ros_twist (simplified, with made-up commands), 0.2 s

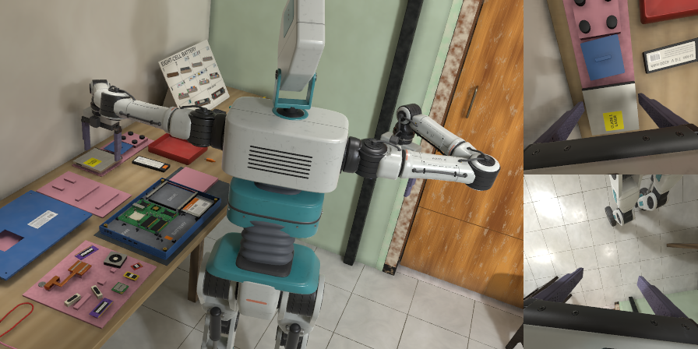R 304 -355 175, 0 0 -100, 55 83 0, 128. L 382 698 41, 0 0 -100, -26 -97 0, 128. Base. Camera -1325 -79 1094, 85 8 -51, 16 -98 12

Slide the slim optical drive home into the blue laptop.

right_twist: {linear: {x: 0.000, y: 0.000, z: 0.000}, angular: {x: 0.00, y: 0.00, z: 0.00}}
right_gripper: {position: 0.128}
left_twist: {linear: {x: -0.001, y: 0.000, z: -0.037}, angular: {x: 0.00, y: 0.00, z: 0.00}}
left_gripper: {position: 0.128}
cmd_vel: {linear: {x: 0.000, y: 0.000}, angular: {z: 0.00}}
